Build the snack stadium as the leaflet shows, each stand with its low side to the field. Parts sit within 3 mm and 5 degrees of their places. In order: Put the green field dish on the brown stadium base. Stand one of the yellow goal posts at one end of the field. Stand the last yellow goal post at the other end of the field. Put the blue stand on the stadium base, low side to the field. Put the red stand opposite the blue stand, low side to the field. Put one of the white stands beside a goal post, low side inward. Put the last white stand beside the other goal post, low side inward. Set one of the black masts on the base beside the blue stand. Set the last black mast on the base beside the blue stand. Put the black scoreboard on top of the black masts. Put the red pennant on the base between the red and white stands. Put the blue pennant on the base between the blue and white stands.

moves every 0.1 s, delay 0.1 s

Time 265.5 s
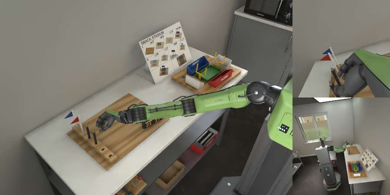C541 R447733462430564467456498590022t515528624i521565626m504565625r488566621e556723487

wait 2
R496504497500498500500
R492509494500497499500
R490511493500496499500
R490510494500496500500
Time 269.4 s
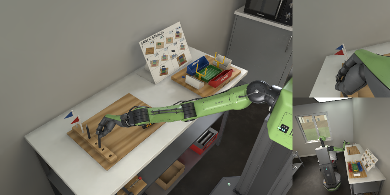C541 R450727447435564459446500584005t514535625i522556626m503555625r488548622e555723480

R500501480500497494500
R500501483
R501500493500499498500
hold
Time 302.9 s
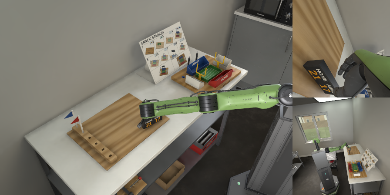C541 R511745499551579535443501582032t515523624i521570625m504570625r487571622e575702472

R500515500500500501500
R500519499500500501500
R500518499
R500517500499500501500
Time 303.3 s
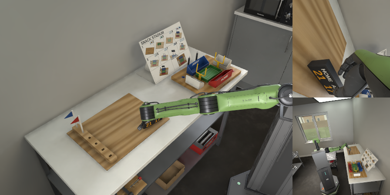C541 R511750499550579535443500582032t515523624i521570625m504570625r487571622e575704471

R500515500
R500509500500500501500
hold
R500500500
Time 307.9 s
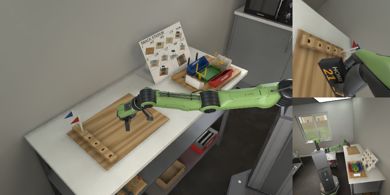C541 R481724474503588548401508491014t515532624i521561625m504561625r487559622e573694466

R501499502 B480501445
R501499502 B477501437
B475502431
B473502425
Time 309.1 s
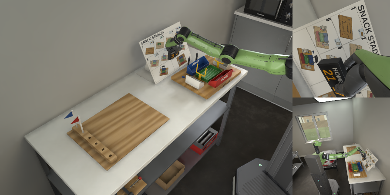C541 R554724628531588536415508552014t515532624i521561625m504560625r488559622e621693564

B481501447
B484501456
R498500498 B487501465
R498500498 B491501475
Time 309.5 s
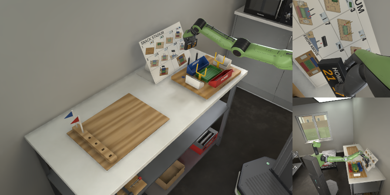C541 R584724655536588531424508564014t515532624i521561625m504560625r488559622e643693583

R499499498 B495501486
R498499497
hold
hold
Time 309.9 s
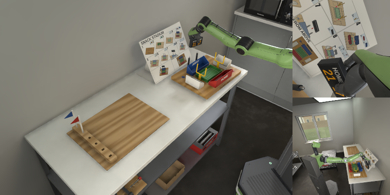C541 R591724660537588530426508567014t515532624i521561625m505560625r488559622e650693588

hold
hold
R495494489503500500500 B500500500
R489490476505500500500
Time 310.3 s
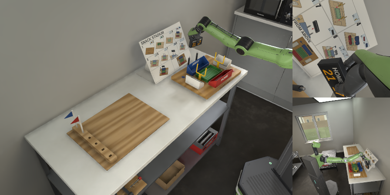C541 R591723660537588531426508567014t515532624i521561625m504560625r488559622e650694588

R486489465507500499500
R489492459507499499500
R493496458507499499500t500510497i500495498m499498499
R496501462505499500500
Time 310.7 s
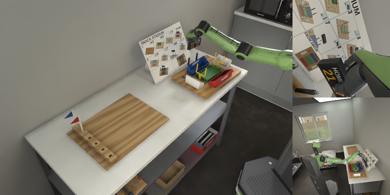C541 R586719645537584540425501566014t515532624i521561625m504560625r488559622e651702587

R498509473503499500500
R500513484501500499500
R501510494
hold
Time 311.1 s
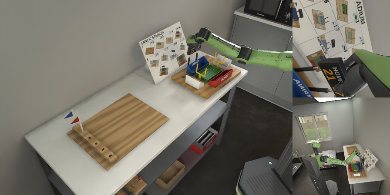C541 R585723635537582544425499566014t515532624i521561625m503560625r488558622e653709587

hold
R500499499
hold
R499501499500499499500
R499503499499498498500
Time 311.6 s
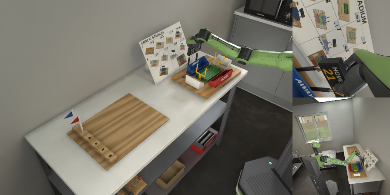C541 R585723635537582544425499566014t515532624i521561625m503560625r488558622e653709586

R500505499
R500505499500500499500
R500505499
R500505500
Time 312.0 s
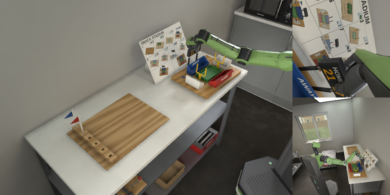C541 R585725635539581544424501565014t515532624i521561625m503560625r488558622e653710586

R500505500
R500505500
R500505499500500499500
R500506499
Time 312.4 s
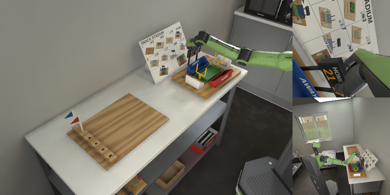C541 R585728635539581544424501565014t515532624i521561625m503560625r488558622e653711586

R500504500
R500502500
hold
hold
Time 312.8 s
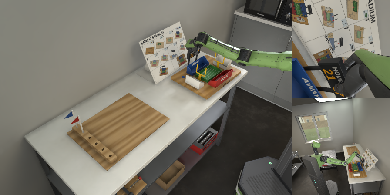C541 R585730635539581544424502565014t515532624i521561625m503560625r488558622e653711585

Rt499508498i500496499
Rt499503500i500498500m500499500r500499500
Rt500499500i500501500m500501500r500501500
Rt500498500i500502500m500502500r500502500
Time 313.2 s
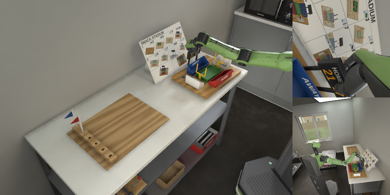C541 R585730635539581544424502565015t515531625i521561625m503560625r488559622e653711585

Rt500497500i500503500m500504500r500504500
Rt500496500i500504500m500505500r500505500
Rt500494500i500506500m500507500r500510500
Ri500505500
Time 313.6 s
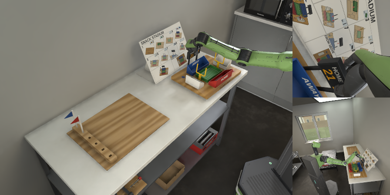C541 R585730635539581544424502565023t515527625i521565625m503565625r488564622e653711585

Ri500504500m501504501
hold
R500499500
R500494500
R500486500500500501500
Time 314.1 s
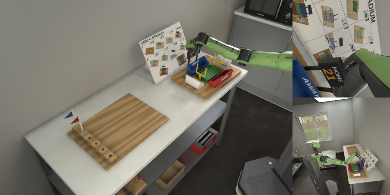C541 R585730635539581544424502565032t515523625i521570625m504570626r488571622e653711585

R500478500499500502500
R498472500499499502500t500497500i500502500m500503500r500503500
R494464499499497505500t500494500i500506500m500506500r500506500
R489459498499495507500
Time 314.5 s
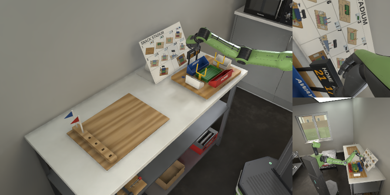C541 R585721635537582543423501564033t515523625i521571625m504571626r488571622e652708586

R480464491499490507500
R471475481500485505500
R465492470501483502500
R464505465501482500500
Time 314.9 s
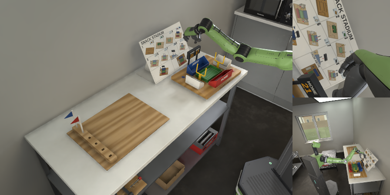C541 R576707631524586546415495553043t515518625i521576625m504576626r488576622e647703583

R464513462502482498500
R466515461502483498500
R468516459502483498500
R468515457502483499500
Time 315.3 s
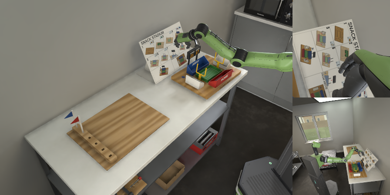C541 R561711616512584553405495530044t515518625i521576625m504576626r488577622e641706574

R470513456502483499500
R472512455502484499500
R473511454502484500500
R474510453502484501500
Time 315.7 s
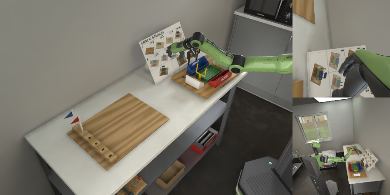C541 R548717598500582557400497505044t515518625i521576625m504576626r488577622e636710564

R475508452503484501500
R477507451503484501500
R479506450503485501500
R480506449503485502500
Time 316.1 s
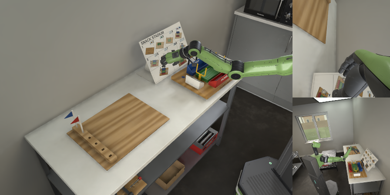C541 R537721578486580559402496482044t515518625i521576625m504576626r488577622e632714553

R481505449503485502500
R483504448503485502500
R485502448503486503500
R486501448502486504500
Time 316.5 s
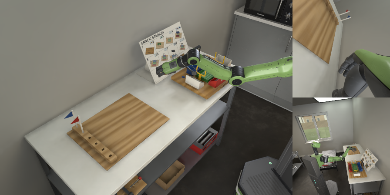C541 R529723556471577558408495460044t515518625i521576625m504576626r488577622e630716542

R488500451502488503500
R491499458502489503500
R495499473502493502500
hold
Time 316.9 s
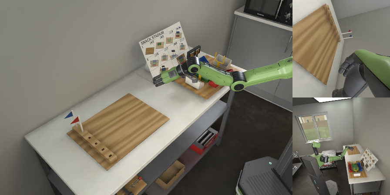C541 R524723536457573554417493444044t515518625i521576625m504576626r488577622e629717532

hold
hold
R500500499
B504500501
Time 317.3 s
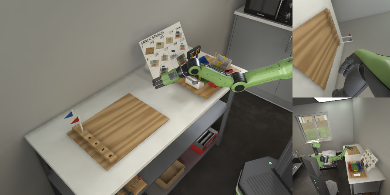C541 R523723534456572553419493442044t515518625i521576625m504576626r488577622e629717531

B513500503
B524500506
B535500509
B544500511
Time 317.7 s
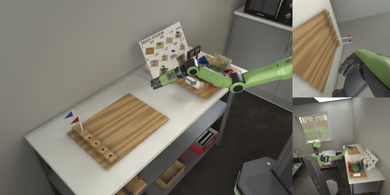C541 R519722530455572553419492441044t515518625i521576625m504576626r488577622e624717528

B551501512
B557501514
B563501515
B567501515
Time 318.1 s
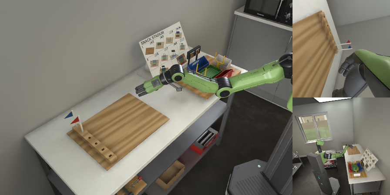C541 R497723515453572551422493438044t515518625i521576625m504576626r488577622e603717517

B569501517
B570501517
B569501517
B566501516
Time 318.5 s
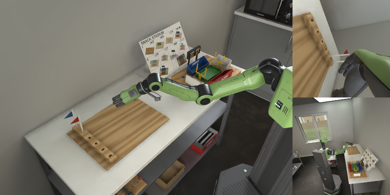C541 R468723495451572549425493435044t515518625i521576625m504576626r488577622e574717502

B561501515
B557501514
B550501512
B540500510
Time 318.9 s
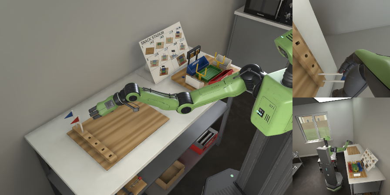C541 R443723474449572546428493431044t515518625i521576625m504576626r488577622e548717486

B531500507
B521500506
B511500504
hold
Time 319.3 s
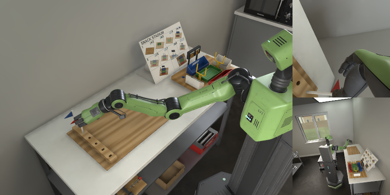C541 R429723463448572545429493430044t515518625i521576625m504576626r488577622e534717478

hold
hold
hold
hold
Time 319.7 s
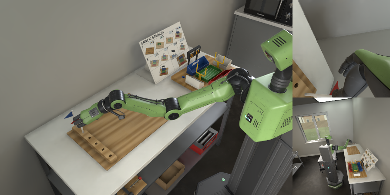C541 R429722463447572545430493429044t515518625i521576625m504576626r488577622e534717477

hold
hold
R500502500
R496513502500500498500
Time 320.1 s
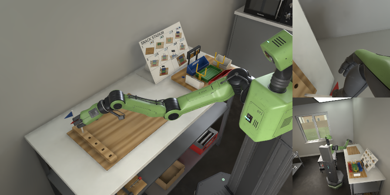C541 R429723462447572545430493429044t515518625i521576625m504576626r488577622e534717477

R492525505501501495500
R492529506501501494500
R494527506501501495500
R497516503
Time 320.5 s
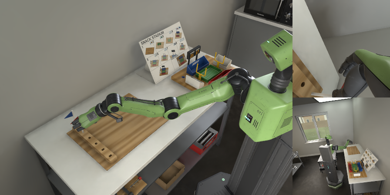C541 R427731464452575546429498430044t515518625i521576625m504576626r488577622e533715477

hold
hold
R496500506501500500500
R492501513502500501500
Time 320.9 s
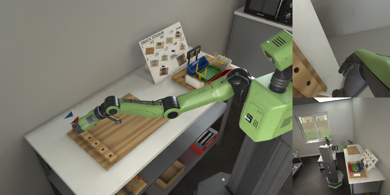C541 R426736465454575547428499430044t515518625i521576625m504576626r488577622e533714477

R490500517502501501500
R491500517501502501500
R493499518501502501500
R495500518501502500500
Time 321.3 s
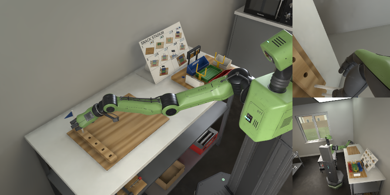C541 R422736471454574549427500431044t515518625i521576625m504576626r488577622e531710479

R495500519501503500500
R496500517
R498500510
Rt500503500i500496500m500497500r500497500
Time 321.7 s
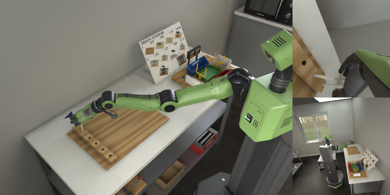C541 R420736479456573552425501434044t515518625i521576625m504576626r488577622e530707481

R501502498t500506499i500498499m500498499
R501504496t500505500i500497500m500496500r500496500
R501505495t500504500i500496500m500495500r500495500
R501505495t500503500r500494500
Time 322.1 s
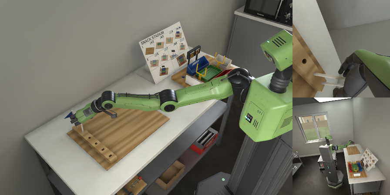C541 R420737479455573552425501434036t515522624i521574625m504574625r488573622e530707481

R501505494500499500500t500504500i500496500m500495500r500494500
R501504494i500496500m500495500
Rt500503500i500496500
Rt500503500i500498500m500499500
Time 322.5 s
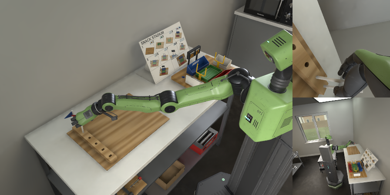C541 R420739477455573551426501433026t515526624i521568625m504567626r488566622e530708481

Rt500501500i500498500
Rt500503500m500499500
Rt500503500i500497500m500495500r500495500
Rt500504500i500496500r500494500
Rt499504500i500496500m500495500r500494500
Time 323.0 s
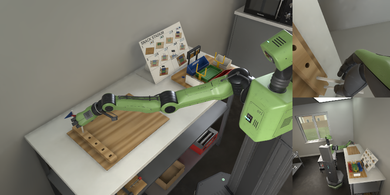C541 R420739477455573551426501433019t516530624i521565625m504564626r488565622e530708481

Rt499504500i500495500m500494500r500494500
Rt500504500i500495500m500494500r500494500
Rt500504500i500495500m500494500r500494499
Rt500504500i500495500m500494500r500494499
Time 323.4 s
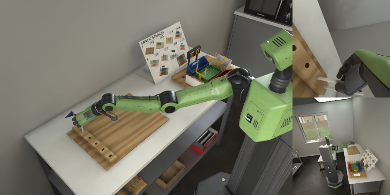C541 R420739477455573551426501433008t515535624i521559625m504557626r488557622e530708480

Rt500499500i500495500r500499499
Ri500495500m500499499
Rt500505498i500499499m500498498r500498499
Rt501510497i499498498m500497498r500499500
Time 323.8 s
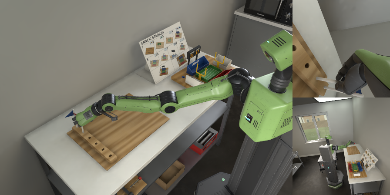C541 R420739476455573551426501433004t515534625i521553626m504553626r487555622e530708480

Rt501514496i499496497m500496498
Ri499495498m500495498r501498499
R500494500t500511497i500494498
R500488500t500506498i500496499
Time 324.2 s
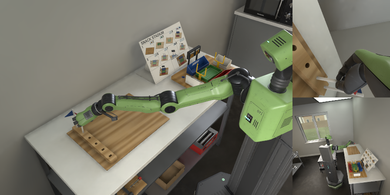C541 R420739477455573551426501433000t516538624i521554625m504554626r487554622e530708480

R500483499r499500500
R502480498
R508473496499501499500t499507498
R515467493498502499500
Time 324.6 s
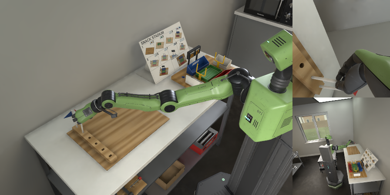C541 R421733476455573551426501433000t516538624i521553625m504553626r487553621e530707480

R523463491497502498500
R530462490497502497500t499508498r501499500
R535464490497502497500t499509497i500497499
R538468492497502498500t499510497i500496499
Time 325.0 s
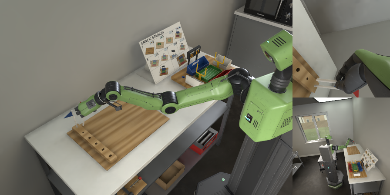C541 R430718473458576549424500435000t516538624i521553625m504552626r487553621e531710480

R536474494498502498500i499496498
R531480496498502497500i499495498m501494497
R519489498t498509497
hold
